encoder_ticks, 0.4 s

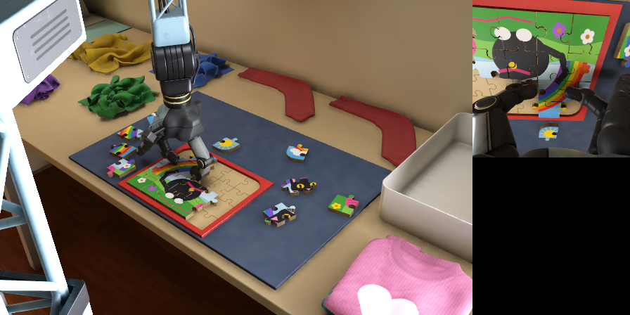R joints 9 77 -1 107 -33 -4 -35, 569 -87 784, 1 2 -100, 52 85 2, 47, tips 0 -36 158, 30 123 159, 0 34 160, -30 124 158. Torso joints 809. Camera -423 -435 1520, 81 18 -56, 19 -98 -4
2150,2919,2032,3261,1675,1998,1646,47,0,-36,158,30,123,159,0,34,160,-30,124,158,809

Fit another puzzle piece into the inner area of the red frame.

2169,2893,2036,3281,1677,2006,1651,48,0,-36,158,30,125,157,0,34,160,-30,125,157,809
